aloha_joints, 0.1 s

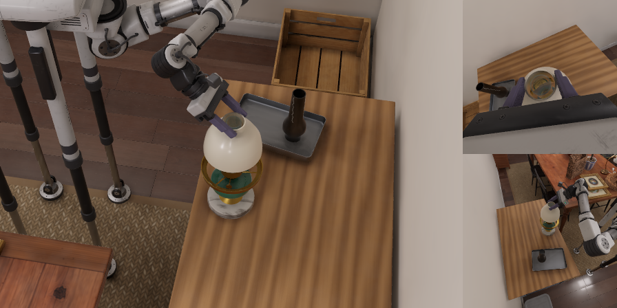R joints -18 107 67 128 113 99 -89, 618 -312 339, 73 -24 -64, -31 -95 0, 58. Torso joints 585. Camera 656 -1357 1595, -3 60 -80, 100 7 2
[-0.322, 1.860, 1.168, 2.231, 1.979, 1.735, -1.545, 0.52, 0.585]

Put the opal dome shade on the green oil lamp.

[-0.325, 1.822, 1.253, 2.281, 2.051, 1.708, -1.596, 0.41, 0.585]
